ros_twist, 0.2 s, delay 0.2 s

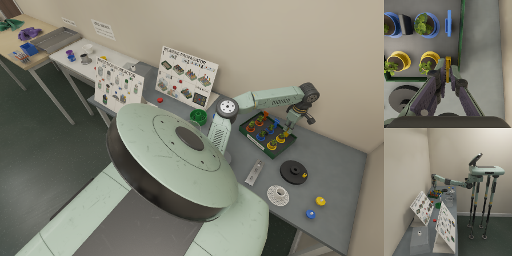R 823 -147 892, 0 0 -100, 95 -32 0, 8. Base. Camera 17 -138 1736, 49 39 -78, 57 -82 -5

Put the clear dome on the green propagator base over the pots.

twist: {linear: {x: -0.002, y: 0.003, z: 0.069}, angular: {x: 0.00, y: 0.00, z: 0.00}}
gripper: {position: 0.014}
cmd_vel: {linear: {x: 0.000, y: 0.000}, angular: {z: 0.00}}
